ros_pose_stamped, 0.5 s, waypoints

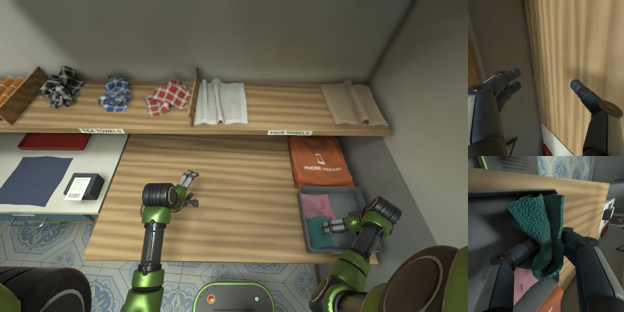R 361 -370 94, 0 72 -69, 0 69 72, 8, tips 0 -12 143, 12 13 147, -12 14 148. L 507 167 204, 76 -29 -58, -54 20 -81, 79, tips 0 48 146, 12 -47 147, -12 -48 147. Base. Head 0 54. Camera 105 -1 968, 58 0 -81, 0 -100 0
right_pose: {position: {x: 0.3615, y: -0.3699, z: 0.0940}, orientation: {x: 0.002, y: 0.920, z: 0.392, w: 0.001}}
right_gripper: {position: 0.0085}
right_thumb: {thumb_x: 0.0000, thumb_y: -0.0120, thumb_z: 0.1426}
right_index: {index_x: 0.0115, index_y: 0.0135, index_z: 0.1474}
right_middle: {middle_x: -0.0115, middle_y: 0.0136, middle_z: 0.1477}
left_pose: {position: {x: 0.5069, y: 0.1669, z: 0.2039}, orientation: {x: -0.507, y: 0.730, z: -0.377, w: 0.260}}
left_gripper: {position: 0.0787}
left_thumb: {thumb_x: 0.0000, thumb_y: 0.0484, thumb_z: 0.1457}
left_index: {index_x: 0.0115, index_y: -0.0472, index_z: 0.1466}
left_middle: {middle_x: -0.0115, middle_y: -0.0475, middle_z: 0.1467}
base: {forward: 0.0000, left: 0.0000, turn_left: 0.000}
head: {pan: -0.001, tilt: 0.951}

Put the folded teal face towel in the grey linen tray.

right_pose: {position: {x: 0.3611, y: -0.3841, z: 0.0730}, orientation: {x: 0.003, y: 0.920, z: 0.391, w: 0.002}}
right_gripper: {position: 0.0004}
right_thumb: {thumb_x: 0.0000, thumb_y: 0.0044, thumb_z: 0.1351}
right_index: {index_x: 0.0115, index_y: -0.0041, index_z: 0.1396}
right_middle: {middle_x: -0.0115, middle_y: -0.0051, middle_z: 0.1392}
left_pose: {position: {x: 0.5068, y: 0.1669, z: 0.2039}, orientation: {x: -0.507, y: 0.730, z: -0.377, w: 0.260}}
left_gripper: {position: 0.0795}
left_thumb: {thumb_x: 0.0000, thumb_y: 0.0491, thumb_z: 0.1455}
left_index: {index_x: 0.0115, index_y: -0.0472, index_z: 0.1463}
left_middle: {middle_x: -0.0115, middle_y: -0.0480, middle_z: 0.1466}
base: {forward: 0.0001, left: -0.0001, turn_left: 0.000}
head: {pan: 0.000, tilt: 0.951}
